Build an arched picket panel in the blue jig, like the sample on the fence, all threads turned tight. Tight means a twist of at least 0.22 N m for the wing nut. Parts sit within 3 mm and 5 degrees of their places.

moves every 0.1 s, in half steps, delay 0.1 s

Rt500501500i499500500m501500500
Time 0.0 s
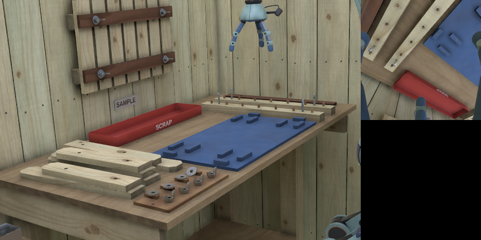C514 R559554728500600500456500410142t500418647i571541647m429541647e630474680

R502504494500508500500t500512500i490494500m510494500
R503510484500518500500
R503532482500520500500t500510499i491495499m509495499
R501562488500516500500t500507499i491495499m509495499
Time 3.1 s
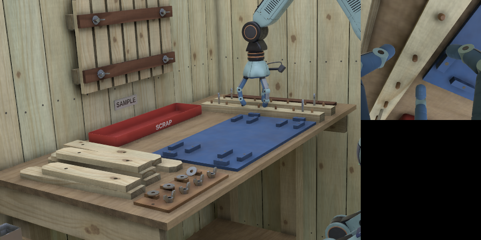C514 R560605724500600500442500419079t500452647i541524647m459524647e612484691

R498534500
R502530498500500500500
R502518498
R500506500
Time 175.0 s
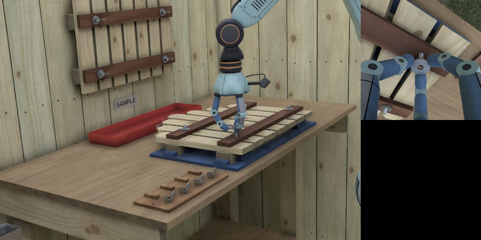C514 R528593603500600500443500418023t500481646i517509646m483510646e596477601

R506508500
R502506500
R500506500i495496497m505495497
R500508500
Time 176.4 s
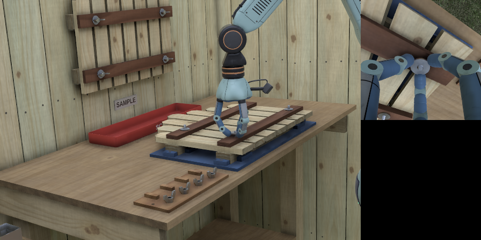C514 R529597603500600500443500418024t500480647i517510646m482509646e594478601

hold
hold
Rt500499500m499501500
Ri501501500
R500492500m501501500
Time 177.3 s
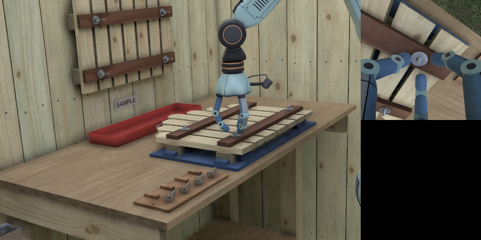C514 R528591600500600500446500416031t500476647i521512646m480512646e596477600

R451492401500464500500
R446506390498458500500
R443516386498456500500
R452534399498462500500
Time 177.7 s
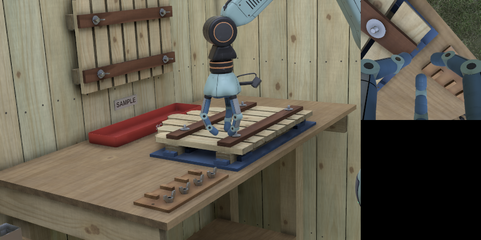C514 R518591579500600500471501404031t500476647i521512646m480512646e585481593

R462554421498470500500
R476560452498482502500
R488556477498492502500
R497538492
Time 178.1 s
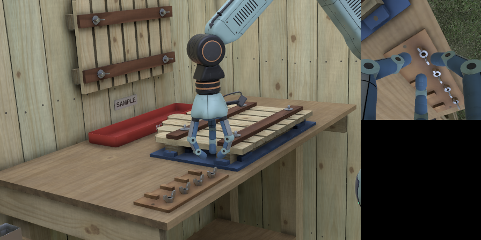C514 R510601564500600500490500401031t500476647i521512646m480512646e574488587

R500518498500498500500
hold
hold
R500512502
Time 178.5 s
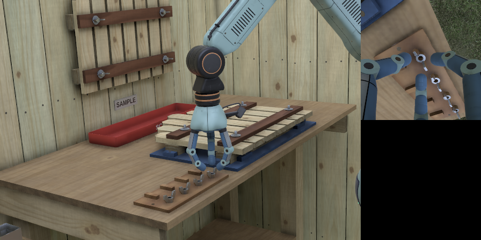C514 R510605563500600500491500400031t500476647i521512646m480512646e573489587

R500524502
R500526500500498500500
R500522500t500505500i497498500m504497500
R500514500
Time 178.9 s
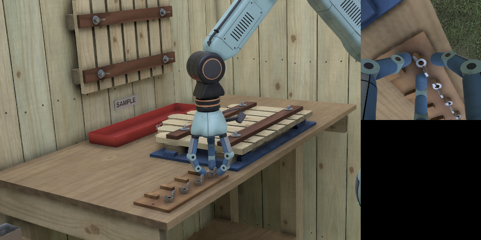C514 R510609563500600500492500400031t500476647i521512646m480512646e571491586

R500506500t500505500i497498500
R500502500t500505500i497498500m504498500
Rt500505500i497498500m504498500
Rt500505500i497498500m504498500
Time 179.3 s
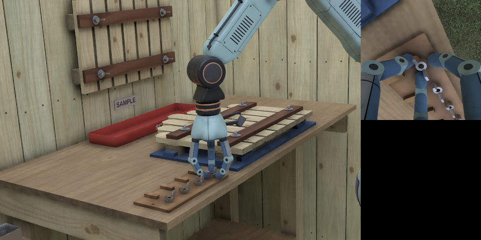C514 R510611563500600500492500400020t500483647i517510646m485509646e570491586

Rt500505500i496498500m504498500
Rt500505500m504498500
Rt500501500i501500500m504497500
Ri501500500m502498500
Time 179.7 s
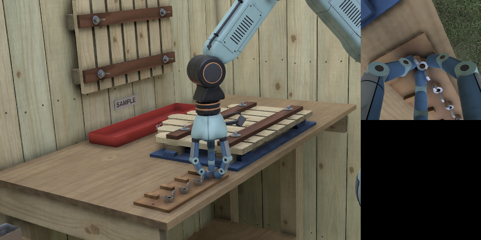C514 R510610563500600500492500400013t500487647i515509647m488507647e571491586

R500504500t500505497i494496497m505497497
Rt500509496i488494495m508496495
R500500500t500511495i485492493m512494493
R500484500i487492493
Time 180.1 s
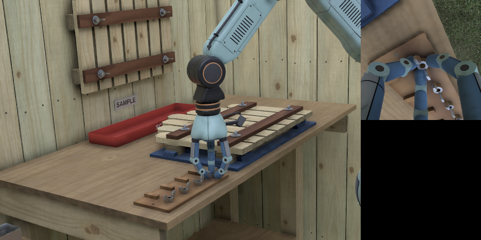C514 R510611563500600500492500400011t500488646i514508646m489506646e570491586

R500462502
R503440512
R506426528
R514428557
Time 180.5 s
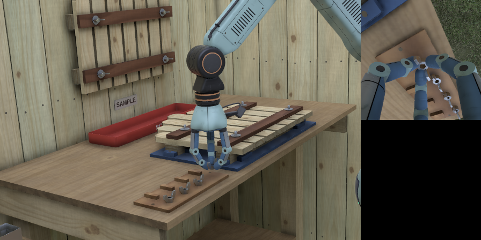C514 R511601565500600500492500400011t500488646i514508646m489506646e577486589

R521436587
R526460606
R529482616500500500500
R527494618
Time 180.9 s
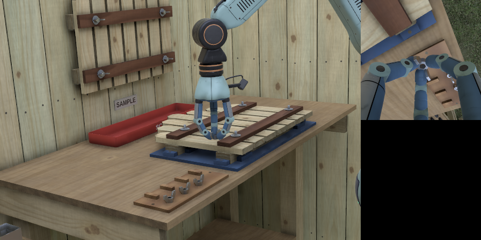C514 R515590585500600500492500400011t500488646i514508646m489506646e588480597

R527500618
R529502618
R529500618
R529500618
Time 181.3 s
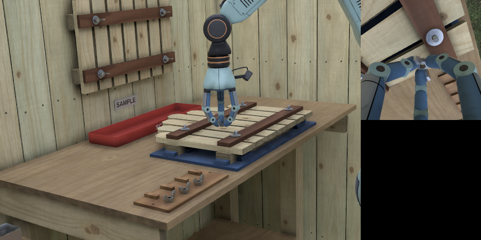C514 R521589611500600499492499400011t500488646i514508646m489506646e593478603

R529500622
R529502620
R529502620
R529502620
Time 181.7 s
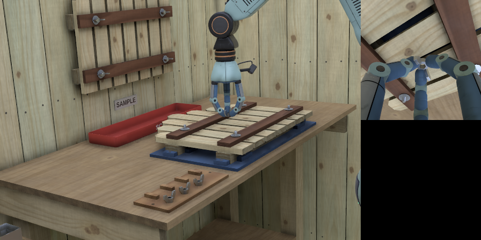C514 R528589638500600499492499400011t500488646i514508646m489506646e593479610

R529502620
R529502622
R529500620500500500500
R529502618
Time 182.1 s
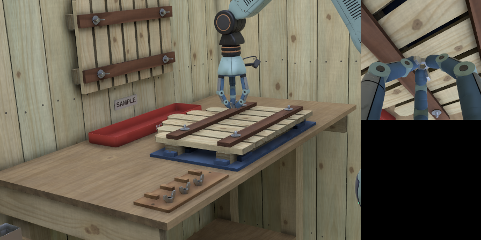C514 R534589664500600499492499400011t500488646i514508646m489506646e591483619

R529502618
R524502605
R521502589
R515508561
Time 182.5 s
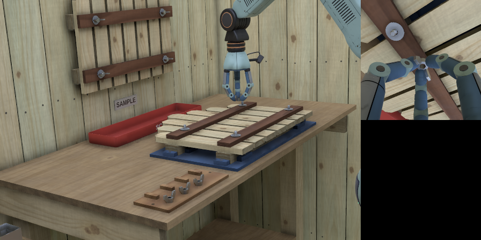C514 R540589688500600499492499400011t500488646i514508646m489506646e589489631

R509514537
R503510518
hold
R500498500502500500500
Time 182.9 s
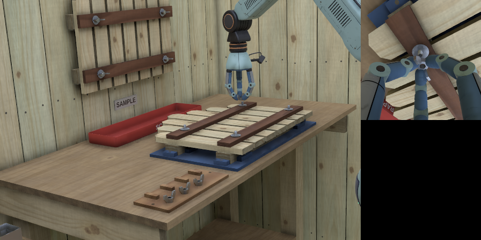C514 R541591696500600499492499400011t500488646i514508646m489506646e588492634

hold
R500500500
R504502504500500498500
R506502506
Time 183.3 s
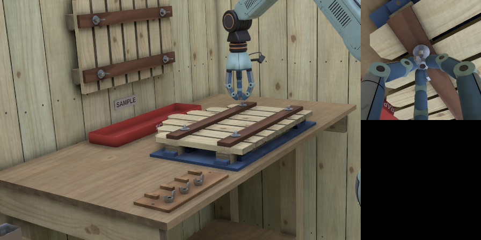C514 R542591696500600500492500400011t500488646i514508646m489506646e588492634

R506502506500500498500
R506504504500500498500
R504506504500500498500
R502506502
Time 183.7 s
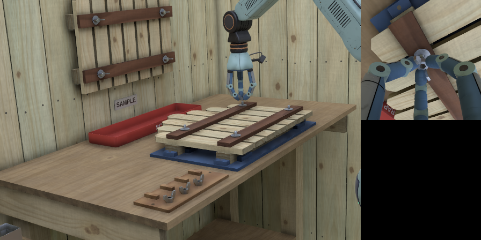C514 R543592697502600500492500400011t500488646i514508646m489506646e588492635

R500506500
R502506500
R502506500500506500500
R500506500500516500500
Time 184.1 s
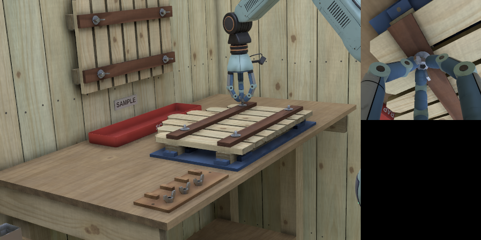C514 R543593697502600500491500400011t500489646i514508646m489506646e588493635

R498506500500524500500
R498506502500530500500
R500506502500528500500
R502504500500522500500
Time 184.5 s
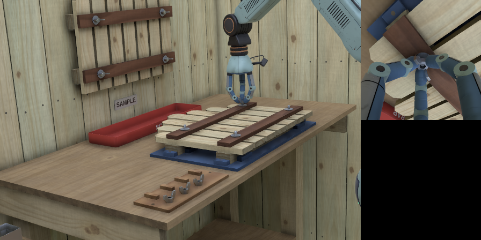C514 R543595697502600499473500404010t500489646i514508646m490506646e587493636

R500502500500514500500
hold
hold
Rt500506497i491495495m507496496
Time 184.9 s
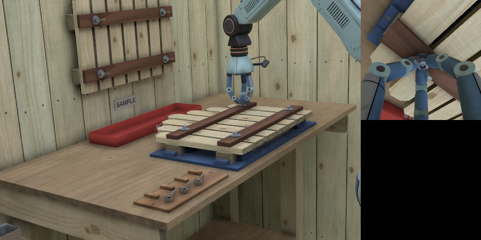C514 R543595697502600499465500407012t500488646i515508647m490507646e587493636

Rt500501499i498499499m502499499
Rt500498500i501501500m499501500
Rt500496500i503502500m497502500
Rt500492500i505503500m494503500
Rt500483500i513507500m485508500
Rt500484500i508505500m488506500
Rt500492500i504502500m492504500
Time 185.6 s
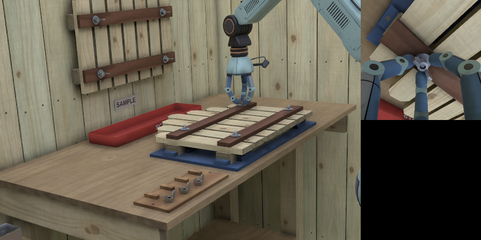C514 R543595697502600499465500406033t500475646i523513647m481512646e587493636

Rt500499500
Rt500502500
R500498498t500498500i502501500m497501500
R497490488502500502500
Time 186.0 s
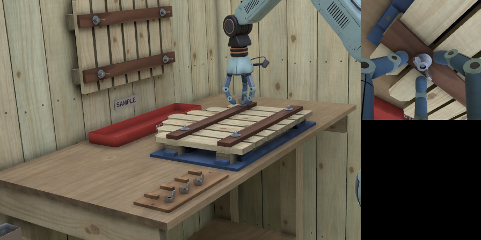C514 R543595697502600499465500406041t500471646i525514647m475514646e587493636

R500486476502500504500
R515492465i501501500
R521498458
R503500454t500502500
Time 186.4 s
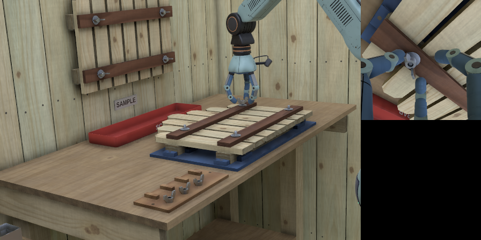C514 R545593690500600500465500406047t500467647i527515647m473515646e590488630

R479500457
R460500475t500504499
R452502500t500505499
R460502527t500506499
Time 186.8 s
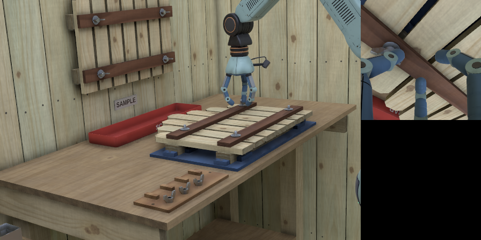C514 R539593685501600500464500407046t500469647i527515647m473515646e588489629

R477502544
R506502548
R529502540t500497501
R545500517t500495501
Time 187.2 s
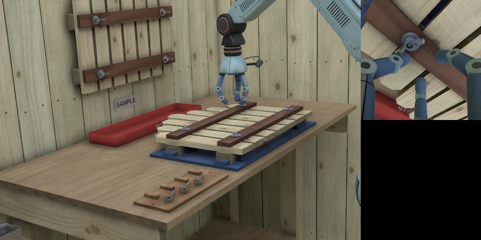C514 R539593694500600500465500406043t500474646i527515647m473515646e587492634

R545502489
R532500466t500495501
R511500453t500497500
R485500455
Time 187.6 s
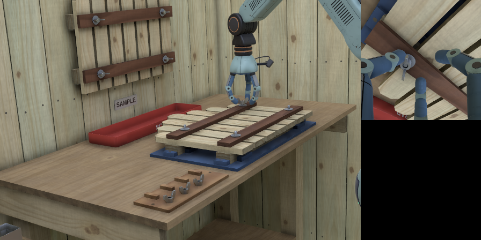C514 R545593688500600500465500406048t500466647i527515647m473515646e591488629

R464500469
R452500496t500504499
R455502521t500506499
R471502542t500506499
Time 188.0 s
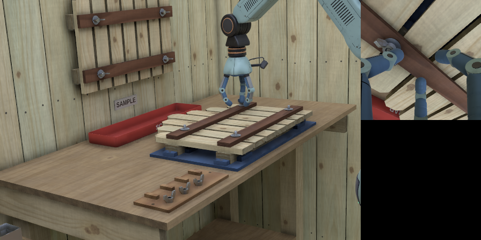C514 R537593686501600500464500407046t500468646i527515647m473515646e587490630

R498502548t500503500
R525502542t500499501
R542500523t500497501
R546500495t500495502
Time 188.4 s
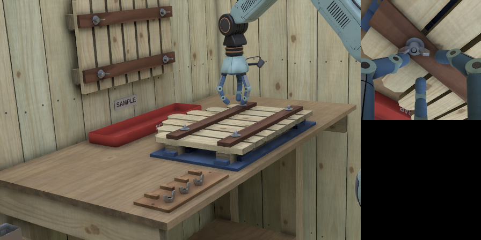C514 R540594694500600500465500406043t500473646i527515647m473515646e587492634

R538500471t500495501
R517500455
R490500453t500499500
R465500466t500502500
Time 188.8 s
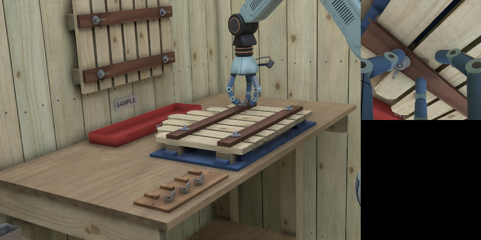C514 R544594687500600500465500406049t500465648i527515647m473515646e590487628

R453500487t500504499
R455502515t500506499
R467502539t500504499
R494502549
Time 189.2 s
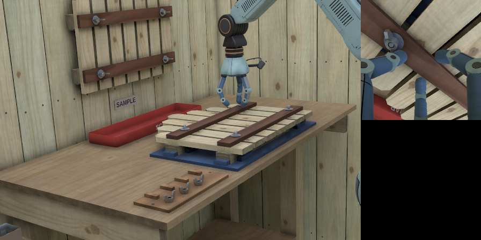C514 R536594688501600500464500407044t500472646i527515647m473515646e586491631

R521502545
R542500527t500497501
R548502500t500496501
R538500475t500495501
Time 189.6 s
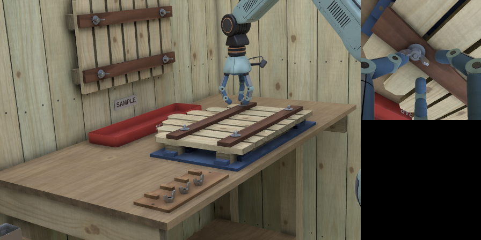C514 R543594694500600500465500406045t500471646i527515647m473515646e588491633

R521500456
R494500452
R471500462
R455500485t500503499
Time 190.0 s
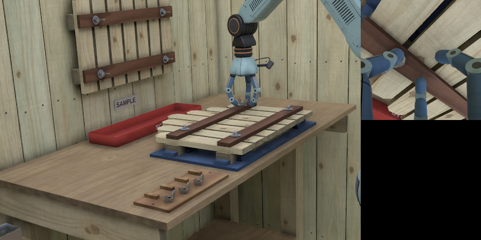C514 R543594685500600500465500406049t500464648i527515647m473515646e590487628

R453502510t500505499
R464502535t500505499
R485502547t500504499
R515502543
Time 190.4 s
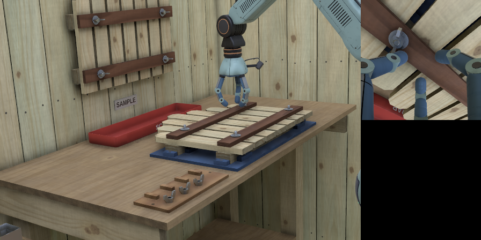C514 R536594690501600500464500407044t500472646i527515647m473515646e586492632

R532500528t500498501
R523500514t500496501
Rt500495502
hold
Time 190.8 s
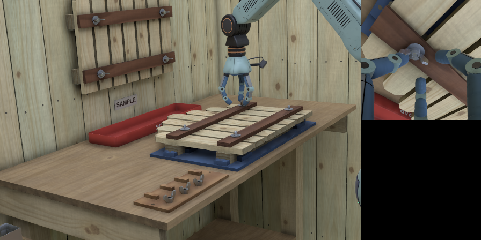C514 R540594694500600500465500406044t500472646i527515647m473515646e587492634

Rt500495501
R502500502500504500500t500496501
R500500502500518500500
R496500504500534500500
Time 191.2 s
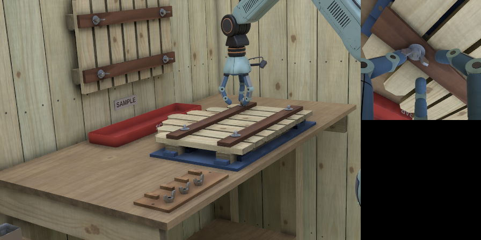C514 R540594694500600500459500409046t500469647i527515647m473515646e587492634

R496500506500554500500
R497500508500568500500
R499500510500572500500
R499500510500572500500t500499500
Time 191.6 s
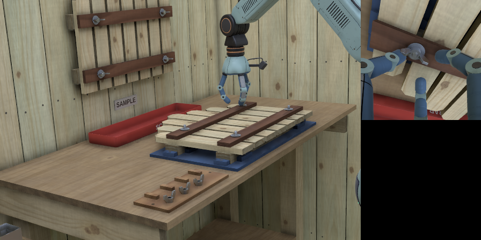C514 R539594696500600500422500437047t500468647i527515647m473515646e586493635

R501500510500574500500
R503500510500576500500
R503500510500574500500
R505500508500574500500
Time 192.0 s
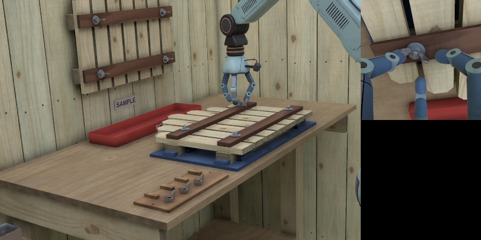C514 R539594699500600500401500488047t500468647i527515647m473515646e586494637

R507500508500574500500
R506500506500574500500t500500499
R508500503500574500500
R508500501500572500500
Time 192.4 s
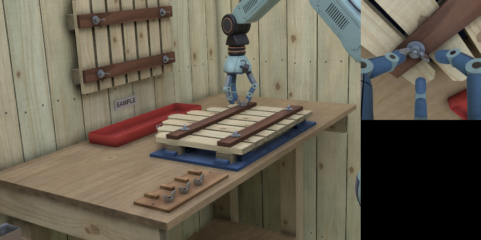C514 R541594701500600500409500542046t500468646i527515647m473515646e587495638

R506500502500568500500
R506500500500564500500t500500501
R504500496500556500500
R502500494500546500500
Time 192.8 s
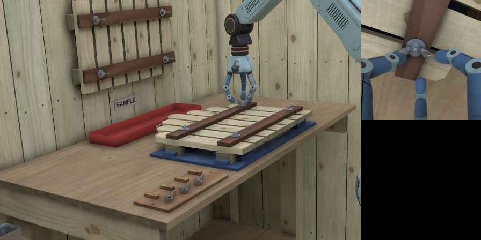C514 R544594702500600500438500579046t500469646i527515647m473515646e588494638

R498500494500538500500
R496500494500528500500
R494500494500516500500
hold
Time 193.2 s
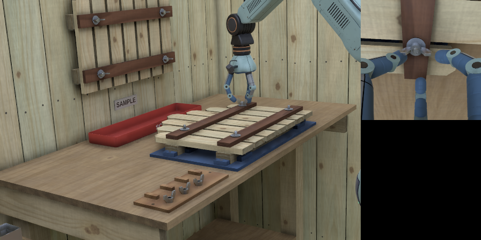C514 R545594702500600500455500589046t500470647i527515647m473515646e588494638

hold
R489500493500510500500
R491500493500520500500
R494500494500532502500t500499500
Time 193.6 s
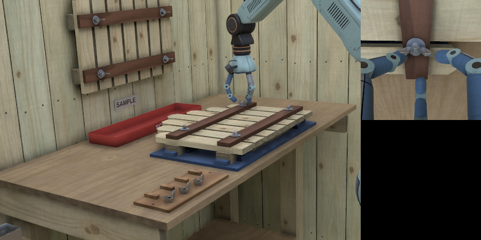C514 R545594702501600500461500592045t500470647i527515647m473515646e588494638

R496500494500540502500t500498500
R493500492500538500500
R489500493500532500500
R488500495500520502500t500497501
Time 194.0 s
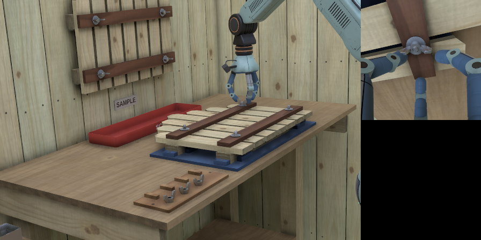C514 R547594702501600500484500599045t500470646i527515647m473515646e589493637

hold
R484500495
hold
R484500495500500500500t500496501
R480498496500482500500
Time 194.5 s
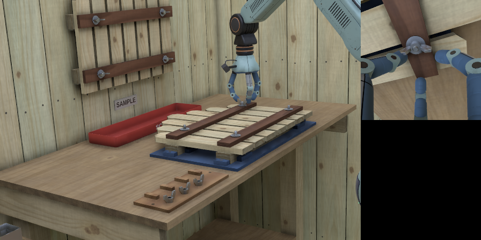C514 R547594702500600500486500599045t500470646i527515647m473515646e589493637

R478498498500462500500
R478496498500458502500t500496501
R482490495500466502500t500496501
R488478495500482500500
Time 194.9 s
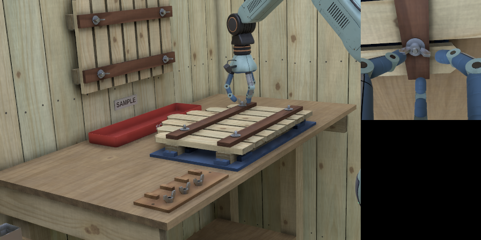C514 R545594702500600500459500591047t500468647i527515647m473515646e588494638

R489464491t500505500i495498500m504498500
R483462465t500506499
R475470434500496502500t500507499i495497500
R471484406500470500500t500505500i496497500m504498501
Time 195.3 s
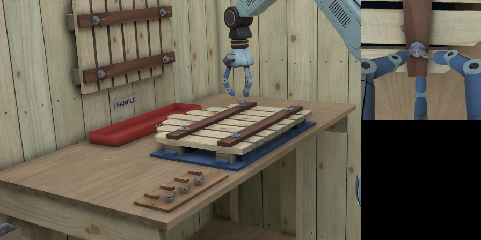C514 R542587695500600500455500589038t500473647i523514647m476514646e589490632

R468494388500446500500t500502499i498498499m502499499
R465498380498434500500t500505498i493496497m507496497
R465498378498432500500t500501500i499500500m502499500
R465500376498432500500m500500501
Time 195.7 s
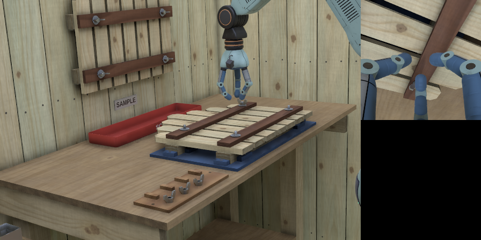C514 R534586669500600501420500560027t500478645i518510645m481511645e592483619

R465500376498430500500
R463500374498430500500
R465500376498432500500i501500500
R465500378498432500500
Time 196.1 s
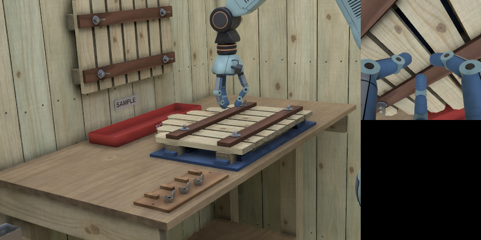C514 R527586641500600501401500511030t500477647i520512646m480512646e593479609

R463498378498432500500
R463500374498432500500
R463500374498430500500
R465500376498430500500
